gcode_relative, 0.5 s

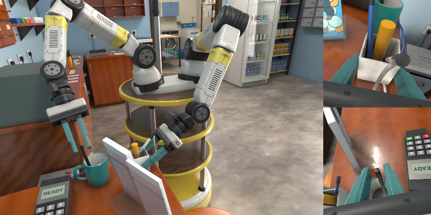R 582 -477 930, 69 21 -69, 17 -98 -12, 26. L 548 -293 809, 6 -85 -53, -100 -8 0, 62. Camera 1155 -403 1270, -88 27 -40, 32 95 -5

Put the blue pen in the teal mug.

T1 G91 G1 X-11.8 Y20.6 Z44.4 A6.9 B1.4 C-7.3 S30.1
T2 G91 G1 X0.0 Y0.0 Z0.0 A0.0 B0.0 C0.0 S54.9
